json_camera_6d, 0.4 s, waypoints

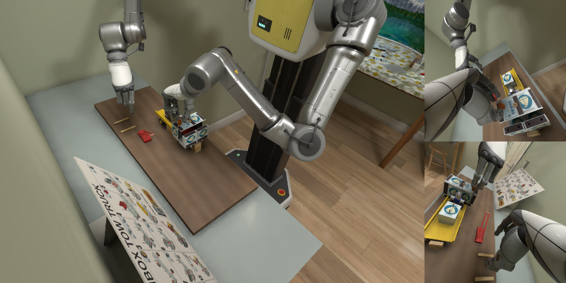R -294 -136 892, -7 70 71, 30 69 -66, 37, tips 13 14 134, 16 88 135, 6 47 80, -11 43 71. L -107 -87 815, -7 71 70, 76 50 -42, 25, tips 15 -29 134, 25 -71 135, 7 -70 135, -11 -43 71. Base. Camera 1535, 7 -71 -70
{"right": {"position": [-0.294, -0.136, 0.892], "rotation": [0.952, -0.167, 0.257, 0.299, 0.690, -0.659], "gripper": 0.037, "thumb": [0.013, 0.014, 0.134], "index": [0.016, 0.088, 0.135], "middle": [0.006, 0.047, 0.080], "ring": [-0.011, 0.043, 0.071]}, "left": {"position": [-0.107, -0.087, 0.815], "rotation": [0.646, -0.505, 0.573, 0.760, 0.495, -0.421], "gripper": 0.025, "thumb": [0.015, -0.029, 0.134], "index": [0.025, -0.071, 0.135], "middle": [0.007, -0.070, 0.135], "ring": [-0.011, -0.043, 0.071]}, "base": [0.000, 0.000, 0.000]}

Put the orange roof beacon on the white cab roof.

{"right": {"position": [-0.294, -0.136, 0.892], "rotation": [0.952, -0.167, 0.258, 0.299, 0.691, -0.658], "gripper": 0.038, "thumb": [0.013, 0.014, 0.134], "index": [0.016, 0.088, 0.135], "middle": [0.006, 0.047, 0.080], "ring": [-0.011, 0.044, 0.070]}, "left": {"position": [-0.108, -0.083, 0.818], "rotation": [0.645, -0.501, 0.577, 0.761, 0.495, -0.420], "gripper": 0.019, "thumb": [0.015, -0.031, 0.135], "index": [0.026, -0.071, 0.135], "middle": [0.007, -0.071, 0.135], "ring": [-0.011, -0.044, 0.071]}, "base": [0.001, 0.000, 0.000]}
